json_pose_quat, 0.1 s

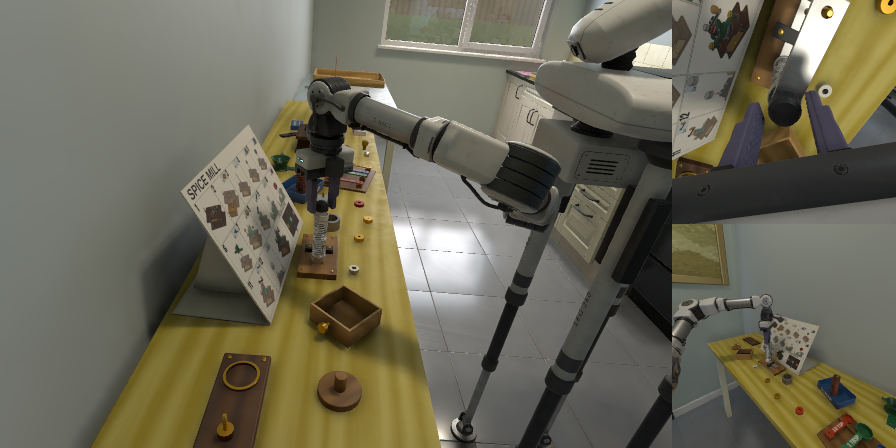R 709 86 1020, 0 0 -100, -79 -62 0, 40. Camera 664 874 1402, 1 -88 -48, -99 -6 8
{"arm": {"position": [0.709, 0.086, 1.020], "rotation": [0.001, 0.899, -0.438, 0.000], "gripper": 0.040}}

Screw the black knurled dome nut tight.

{"arm": {"rotation": [0.001, 0.898, -0.439, 0.000], "gripper": 0.000}}
